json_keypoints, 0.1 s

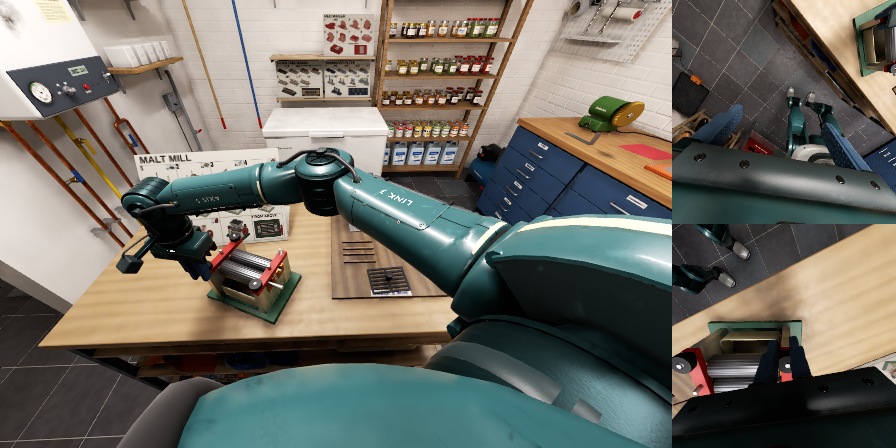R 517 64 130, -2 2 -100, 65 76 0, 16. L 296 274 368, 0 0 -100, 0 -100 0, 110. Base. Head -32 43. Camera 97 -41 566, 62 -39 -68, -53 -85 0
{"right": {"points": [519.5, 62.2, 250.3, 505.2, 50.5, 130.4, 528.5, 77.9, 130.4]}, "left": {"points": [295.8, 273.6, 487.8, 295.8, 208.5, 367.9, 295.6, 338.5, 367.8]}, "base": [0.0, 0.0, 0.000], "head": [-0.556, 0.749]}

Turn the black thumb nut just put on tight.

{"right": {"points": [528.9, 51.5, 251.3, 521.2, 47.8, 131.2, 540.0, 54.9, 131.5]}, "left": {"points": [298.3, 271.3, 487.7, 298.0, 206.4, 367.6, 297.8, 336.4, 367.8]}, "head": [-0.553, 0.748]}
